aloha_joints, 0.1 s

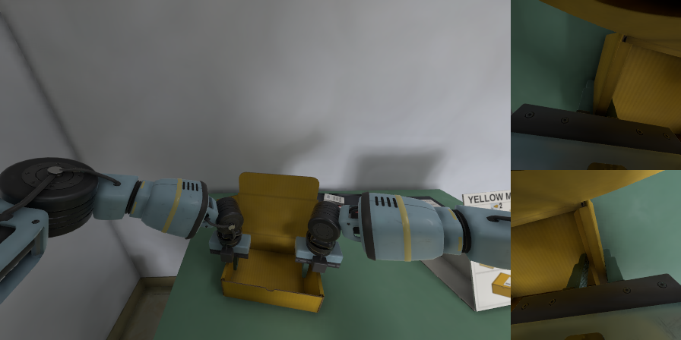R joints 119 27 -112 96 93 -69 70, 506 -118 32, 1 1 -100, -4 -100 -1, 27. L joints 125 21 -123 91 -80 61 -118, 517 119 15, 1 1 -100, -4 -100 -1, 9. Torso joints 431. Base. Camera 189 11 530, 88 10 -46, 11 -99 0
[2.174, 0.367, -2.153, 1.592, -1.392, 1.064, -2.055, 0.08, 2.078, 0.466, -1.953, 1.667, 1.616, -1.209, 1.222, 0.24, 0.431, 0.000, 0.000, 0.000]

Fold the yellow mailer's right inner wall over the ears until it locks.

[2.164, 0.361, -2.158, 1.587, -1.400, 1.056, -2.052, 0.00, 2.075, 0.472, -1.960, 1.664, 1.613, -1.218, 1.214, 0.16, 0.430, 0.000, 0.000, 0.000]
